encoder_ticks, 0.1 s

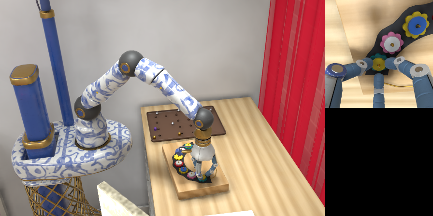R joints 33 38 -3 87 3 54 -95, 493 -297 913, 1 0 -100, 52 85 1, 23, tips 0 -20 147, 17 10 147, -17 10 147. Torso joints 521. Base. Camera 245 -1366 1871, 8 85 -52, 99 -12 -4
2419,2486,2014,3039,2081,2662,963,23,0,-20,147,17,10,147,-17,10,147,521,0,0,2048

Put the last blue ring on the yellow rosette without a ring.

2406,2466,2007,3045,2083,2676,969,24,0,-20,147,17,10,147,-17,10,147,521,0,0,2048
